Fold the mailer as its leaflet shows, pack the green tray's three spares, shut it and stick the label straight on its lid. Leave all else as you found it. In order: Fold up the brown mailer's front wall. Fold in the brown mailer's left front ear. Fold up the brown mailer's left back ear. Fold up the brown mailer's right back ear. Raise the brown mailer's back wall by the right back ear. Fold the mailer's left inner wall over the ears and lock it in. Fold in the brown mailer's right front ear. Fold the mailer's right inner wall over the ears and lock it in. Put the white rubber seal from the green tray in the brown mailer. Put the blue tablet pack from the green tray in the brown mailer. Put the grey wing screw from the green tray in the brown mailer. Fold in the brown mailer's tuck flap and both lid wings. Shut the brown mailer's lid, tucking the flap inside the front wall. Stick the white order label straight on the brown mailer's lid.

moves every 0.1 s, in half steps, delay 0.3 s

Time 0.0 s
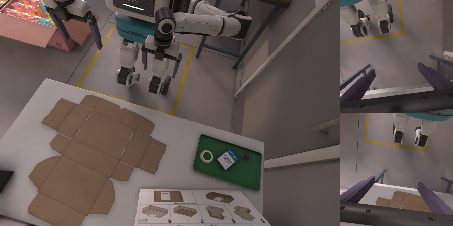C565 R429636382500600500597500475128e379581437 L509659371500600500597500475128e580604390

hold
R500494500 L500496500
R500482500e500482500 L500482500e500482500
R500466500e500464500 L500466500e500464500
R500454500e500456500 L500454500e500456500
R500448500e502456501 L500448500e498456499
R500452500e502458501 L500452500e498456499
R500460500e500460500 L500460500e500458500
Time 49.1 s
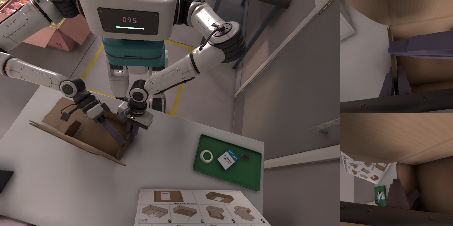C565 R476664286563550441466587537000e362621349 L480682295483590460408500540009e551578337

hold
R504506502505500507500 L502500501
R509500504511502514500 L505500504
R513498504511502514500 L505500507501500498500
R512498503
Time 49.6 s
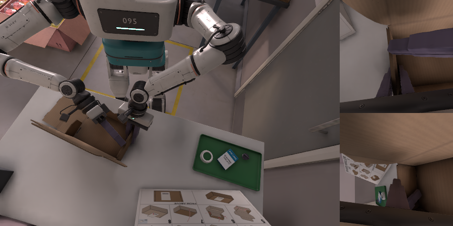C565 R476663285563551441466586538000e363620348 L480683294482590461409500540017e551578337

R504504500 L498500504
R503512499500500500500
R500520500
R497532501
R495544502
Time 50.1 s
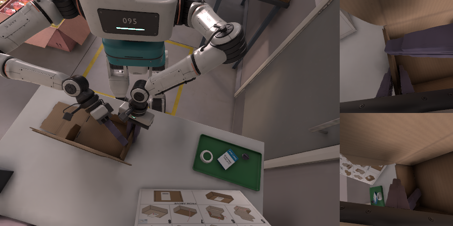C565 R478663286559558444460581543000e367618344 L481683295483591461408501540018e551578337

R492556503e501516503
R491564505
R492568503
R500556500
R503532499505500504500
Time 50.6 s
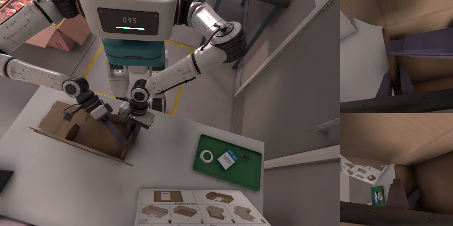C565 R478665286560555442463584540000e365621346 L481682295483591461408500540018e552578337

R504524502
hold
hold
hold
hold
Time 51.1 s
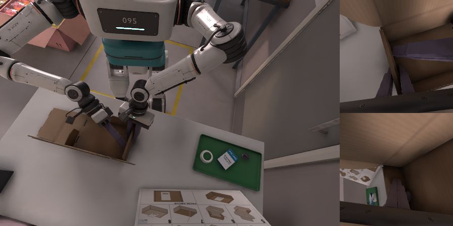C565 R476673286558558444461581543000e366623346 L481682295484591461408501540018e551578337

hold
hold
R503500504500494500500
R502488505500488500500 L497500501501500503500
R502468505500482500500 L500498500501492503500
R500454504500478500500e487436500 L504498500500482500500
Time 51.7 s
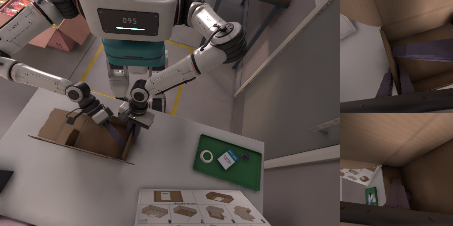C565 R476673286559559444460581543000e365622346 L481682295484591461408501540018e551578337

R499450502500482500500 L503500504500478500497
R503454499500490500500 L505498504500478500496
R512464497
R518474495 L502500501500496500497
R520490496
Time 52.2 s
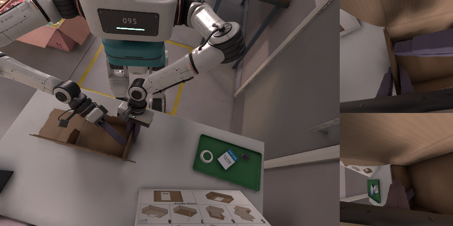C565 R476663287567559454454581536000e363610346 L482682296488591459404500527017e549577337

R518504495 L500502500500500500497
R511508496
hold
R500500500
hold
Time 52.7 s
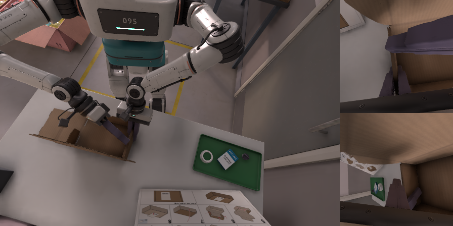C565 R481659286567559455453581536000e366609343 L482682296490591459403500524009e549577337

L500500500500500500496
hold
hold
R501500503 L501500498500500500508
hold
hold
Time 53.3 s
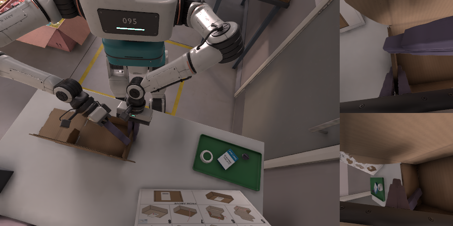C565 R481660286567559455453581536000e366609343 L482682296490591459403500523009e549577337

hold
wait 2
R500508500501498498500
R502516501
R500520500499500497500
R500520500e499512502 L499502502
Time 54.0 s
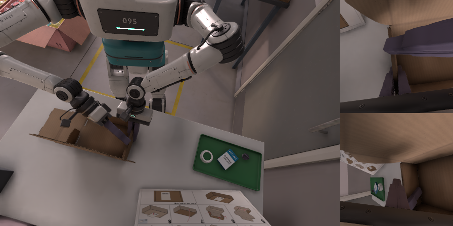C565 R481660287567559455454581536000e366610343 L482682296490591459403500524009e549577337

R497526501500500500500e500506500 L499504502
R496538500 L499506502
R493550501
R490562502
R488570501 L497506501500502500508
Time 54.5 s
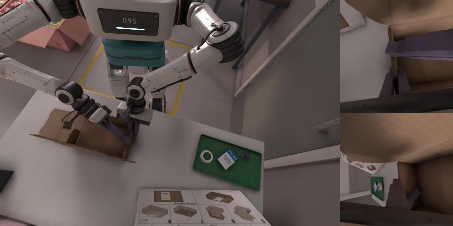C565 R481663287569556454456583534000e366612344 L482682296490591459403500523009e549578337

R488578503 L497506501500502500510
R488580503 L499506502502500501506
hold
hold
hold
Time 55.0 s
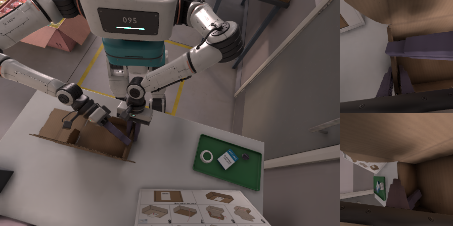C565 R481664287572551453459586530000e364616346 L482682296490590459403500524019e549578336

hold
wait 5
L501502494
L499500493
hold
hold
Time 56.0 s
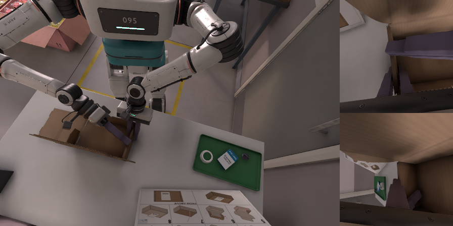C565 R481664287572550453460586530000e364617346 L482682296490590459403500524015e549578336

hold
R491542500 L500504496501500498485
R491508500e512458484
R478486505 L502502496
R461470512506500510500
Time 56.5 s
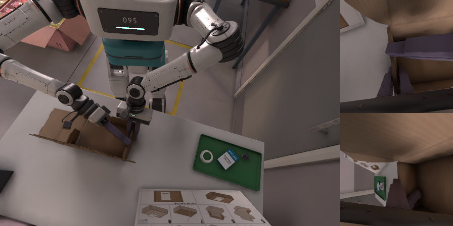C565 R481664287572552453458585531000e364616345 L482682296490591459403500524015e549578337

R457464535507494519500
R460470556511488532500
R468482571515484543500e507430499 L510500498
R472492582519482549500e528430484 L520498494
R471498584519480553500 L533498491
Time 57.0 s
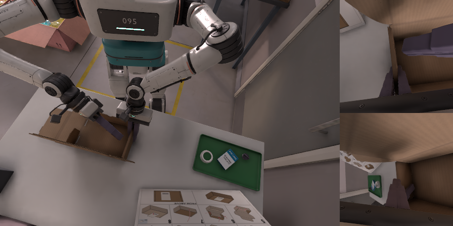C565 R471656296561570462441571537000e361602349 L482682296490591459403500524009e549578337

R464502580519480553500 L537498491
R456512577520480552500 L532500493e542512505
R449520573520480552500 L525502494499498502500e537520502
R445530567519482549500 L513512495
R443540559517484544500 L503518499
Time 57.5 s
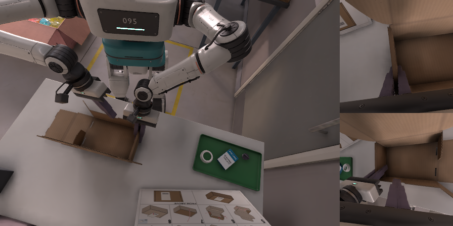C565 R462656315529594482412533533000e370586344 L490682294491591459403501524009e556578338

R442564541510490529500 L500516500
R442582523505494513500e484528501
R439558515
R436522513
R436504496
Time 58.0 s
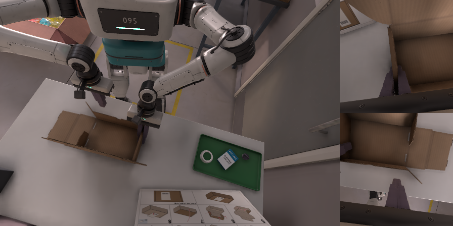C565 R447671329499600495403500523000e375585340 L492682293490591459403500523009e559580338

R442502472
R455502456
R468500447
R488500441
R505502438e527492475
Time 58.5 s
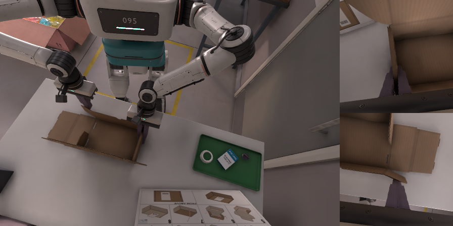C565 R431674325499600495403500523000e361590350 L492682293490591459403500523009e559580338

R528502442
R545500448
R549502464
R547500481
R547500494
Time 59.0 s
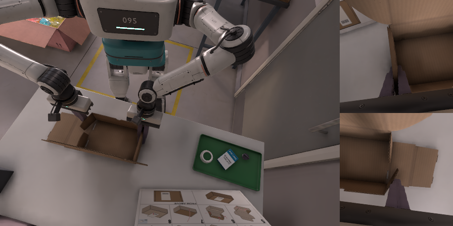C565 R434674310498600496403499523000e369589343 L492682293491591459402500521009e558580338

R548502507
R548502525
R544500537
R525500526
R511502510
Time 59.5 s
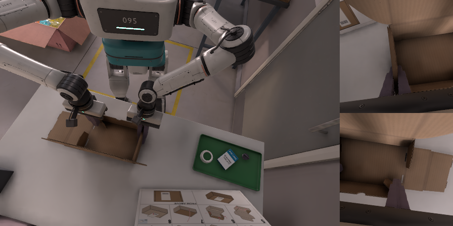C565 R447674311498600495403499523000e379588336 L492682293490591459403500523009e559580338

hold
R501502498
R473502478
R442502459
R423502476e445502536
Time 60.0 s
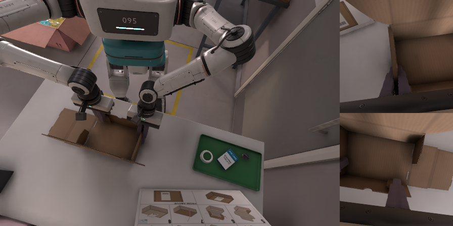C565 R450674314498600495403499523000e381588336 L492682293489591459403500525009e559580338

R419500503
R407496504502500501500
R393498491504500500500
R387498485504500500500
R388502488504500500500
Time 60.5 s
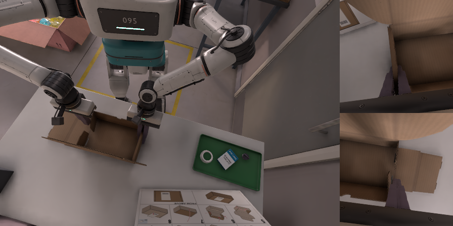C565 R429673310499600496403500523000e365590346 L492682293490591459403500523009e559580338

R395518496504500500500
R404534505504500502500e465520550
R426538511504500502500
R449532509
R473520505
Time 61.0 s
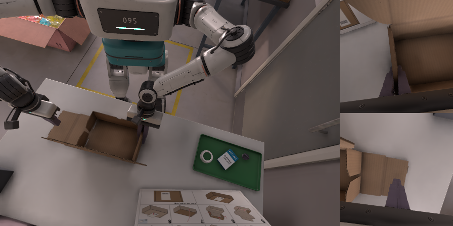C565 R400677308500600500403500523000e350596363 L492683293490591459403500523009e559580338

R493506501
hold
hold
hold
hold
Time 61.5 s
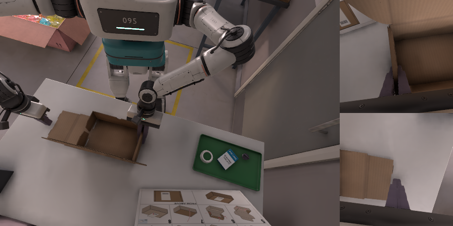C565 R393681310500600500403500523000e348598367 L492683293490591459403500523009e559580338

hold
hold
R502502496
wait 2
R500500500
R501506498
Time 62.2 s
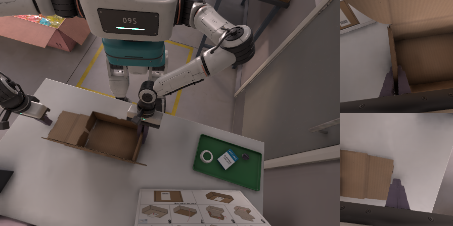C565 R393681310499600500403499523000e348598367 L492682293490591459403500523009e559580338

R501518494
R503524495
R504518495
R509510495
R513504495
R515498496
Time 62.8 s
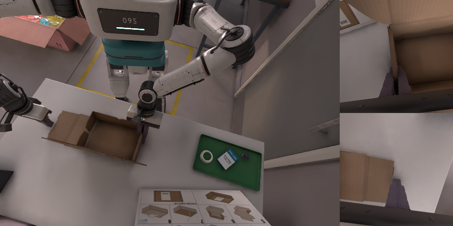C565 R394684309499600501403499523000e349599365 L492682293490591459403500523009e559580338

R510488498
R505486498
R496496500
R493508501
R497516501
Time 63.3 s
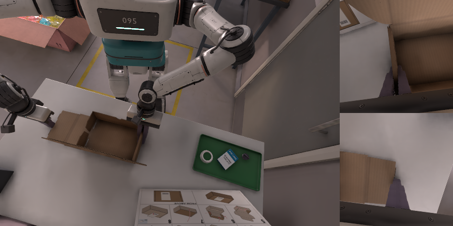C565 R395683308498600501403498523000e349598364 L492683293491591459403500523009e559580338

R502514501
hold
R501506498
hold
hold
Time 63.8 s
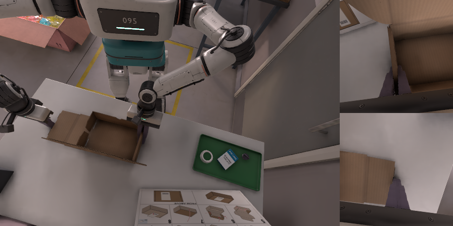C565 R394685309499600500403499523000e349599365 L492683293490591459403500523009e559580338

R508504497
R515500496
R515492496
R512482497
R512476497
R515474496
